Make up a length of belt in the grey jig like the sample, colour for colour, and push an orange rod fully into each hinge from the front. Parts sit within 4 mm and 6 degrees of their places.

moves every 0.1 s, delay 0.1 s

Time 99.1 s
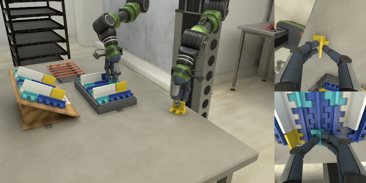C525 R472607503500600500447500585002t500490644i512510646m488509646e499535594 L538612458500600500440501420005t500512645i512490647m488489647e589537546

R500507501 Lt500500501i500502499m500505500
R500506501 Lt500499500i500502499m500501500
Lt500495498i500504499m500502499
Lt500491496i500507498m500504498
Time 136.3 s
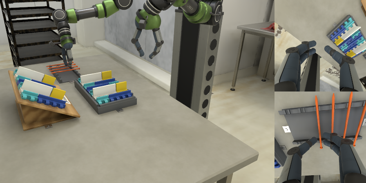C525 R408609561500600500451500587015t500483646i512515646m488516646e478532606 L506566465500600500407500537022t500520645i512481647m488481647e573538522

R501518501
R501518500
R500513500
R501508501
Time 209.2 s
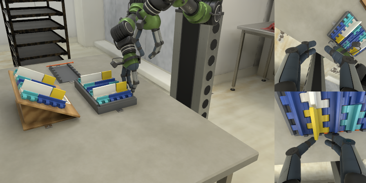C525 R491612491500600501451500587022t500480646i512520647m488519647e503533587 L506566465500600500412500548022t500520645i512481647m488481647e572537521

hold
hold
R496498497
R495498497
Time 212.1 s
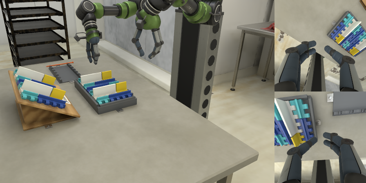C525 R443596539500600499451501587015t500483645i512516646m488516646e502538610 L506566465500600500412500548022t500520645i512481647m488481647e572537521

R440500558
R440499558
R440499558
R440499558
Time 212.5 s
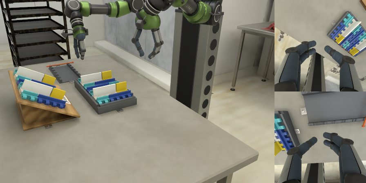C525 R424596558500600499451501587015t500483645i512516646m488516646e495537610 L506566465500600500412500548022t500520645i512481647m488481647e572537521

R440501558
R441505557
R445512554
R455521545
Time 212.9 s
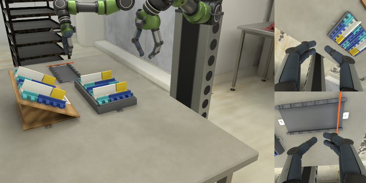C525 R404597577500600499451501587015t500483645i512516646m488516646e481533610 L506566465500600500412500548022t500520645i512481647m488481647e572537521

R467529534
R481528520
R492521510
R498512503
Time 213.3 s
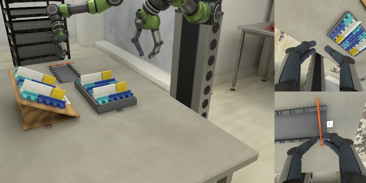C525 R393607588501600500451501587015t500483645i512516646m488516646e467527613 L506566465500600500412500548022t500520645i512481647m488481647e572537521

R500506501
R501503500
hold
hold
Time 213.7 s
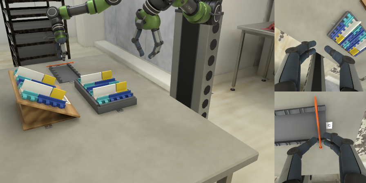C525 R392609588500600500451500587015t500483645i512516646m488516646e466527613 L506566465500600500412500548022t500520645i512481647m488481647e572537521

hold
hold
hold
R502499500
R503499499
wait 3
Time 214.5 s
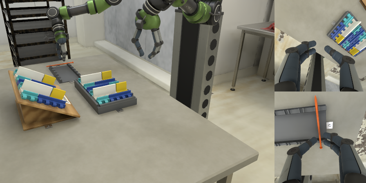C525 R393609588500600500451500587015t500483645i512516646m488516646e466527613 L506566465500600500412500548022t500520645i512481647m488481647e572537521

hold
R501506500
R502514500
R502519500
R502519500
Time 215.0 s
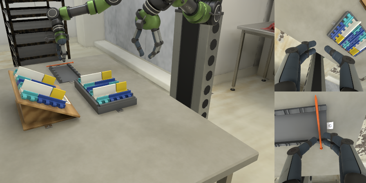C525 R393612588500600500451500587015t500483645i512516646m488516646e465526612 L506566465500600500412500548022t500520645i512481647m488481647e572537521

R501513500
R501507500
hold
hold
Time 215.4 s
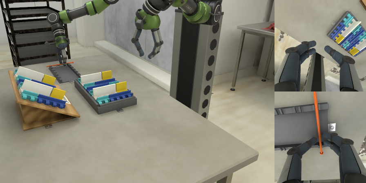C525 R393616587500600500451500587015t500483645i512516646m488516646e463525612 L506566465500600500412500548022t500520645i512481647m488481647e572537521

hold
Rt500505500i500495500m500496500
hold
Rt500505500m500495500
Rt500505500i500495500m500495500
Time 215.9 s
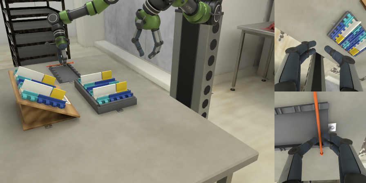C525 R393616587500600500451500587010t500486645i512513647m488513646e463525612 L506566465500600500412500548022t500520645i512481647m488481647e572537521

Rt500505500i500495500m500495500
Rt500505500i500495500m500495500
Rt500503498i500498499m500498499
Rt500509496i500494497m500494497
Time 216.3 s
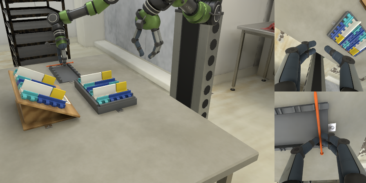C525 R393616587500600500451500587002t500490646i512510647m488510647e463525612 L506566465500600500412500548022t500520645i512481647m488481647e572537521

Rt500514493i500490495m500490495
Rt500514493i500489495m500489495
R501499500t500514493i500488495m500488495
hold
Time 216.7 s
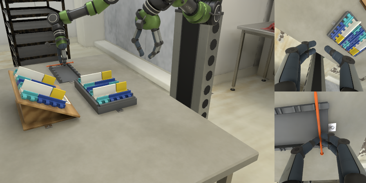C525 R393616587500600500451500587001t500491645i512509647m488509646e463525612 L506566465500600500412500548022t500520645i512481647m488481647e572537521

hold
R504486500
R510474498
R528466493
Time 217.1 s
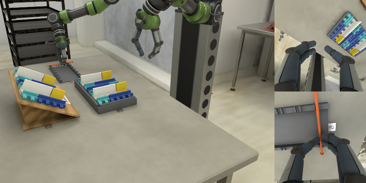C525 R393615587500600500451500587000t500492645i512509647m488509646e463525612 L506566465500600500412500548022t500520645i512481647m488481647e572537521

R549467488
R567475484
R578485482
R582493479
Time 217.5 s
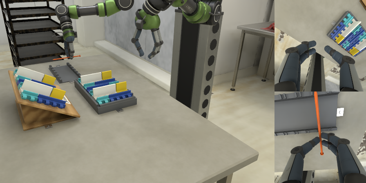C525 R408605583499600500451500587000t500492645i512509647m488509646e481533613 L506566465500600500412500548022t500520645i512481647m488481647e572537521

R583497478
R582499476
R580500474
R579500471
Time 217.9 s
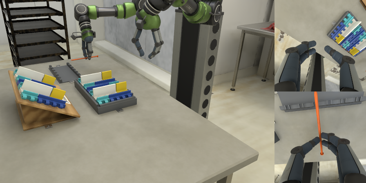C525 R435604576499600500451499587000t500492645i512509647m488509646e506538616 L506566465500600500412500548022t500520645i512481647m488481647e572537521

R578500469
R577500466
R575500463
R573500459
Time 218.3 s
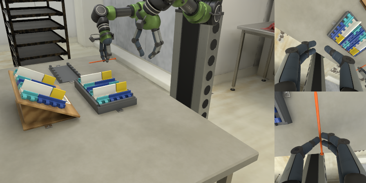C525 R463604563499600501451499587000t500492645i512509647m488509646e525537627 L506566465500600500412500548022t500520645i512481647m488481647e572537521

R570499455
R566500449
R562500444
R556500438
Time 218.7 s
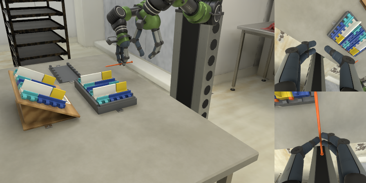C525 R483604550499600501451499587000t500492645i512509647m488509646e524536634 L506566465500600500412500548022t500520645i512481647m488481647e572537521

R550500433
R545499428
R542499425
R540501424499500500500 L501499501
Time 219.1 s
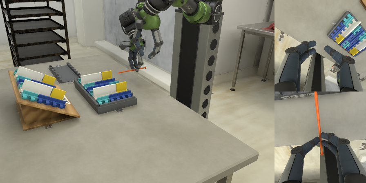C525 R499604528499600501451499587000t500492645i512509647m488509646e514538628 L506566465500600500412500548022t500520645i512481647m488481647e572537521

R538505426
R533511435
R526517448
R517518467
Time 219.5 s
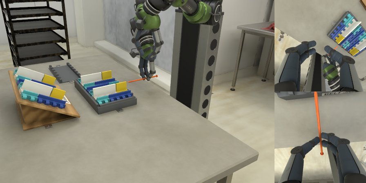C525 R510607504499600501451499587000t500492645i512509647m488509646e510538607 L506566465500600500412500548022t500520645i512481647m488481647e572537521

R509516484
R503511495
R500507500
hold
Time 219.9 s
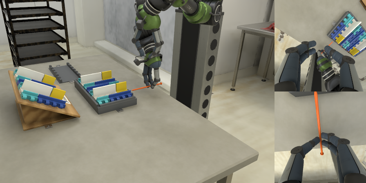C525 R514612498499600500451499587000t500492645i512509647m488509646e510536597 L506566465500600500412500548022t500520645i512481647m488481647e572537521

hold
hold
hold
hold
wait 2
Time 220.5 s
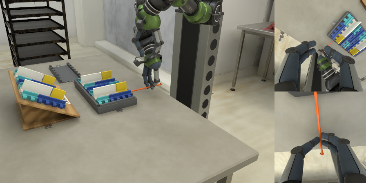C525 R514612498499600500451500587000t500492645i512509647m488509646e510536597 L506566465500600500412500548022t500520645i512481647m488481647e572537521

R499500502t500513494i500487494
hold
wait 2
R498500500t500515493i500486494m500486494
R496501499500501499500t500516492i500485493m500485493
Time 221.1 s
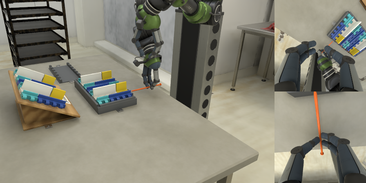C525 R513613498499600500451500587000t500492645i512509646m488509646e510536597 L506566465500600500412500548022t500520645i512481647m488481647e572537521

R494501498i500484493
R494500497m500485493
R494500497
R493499497
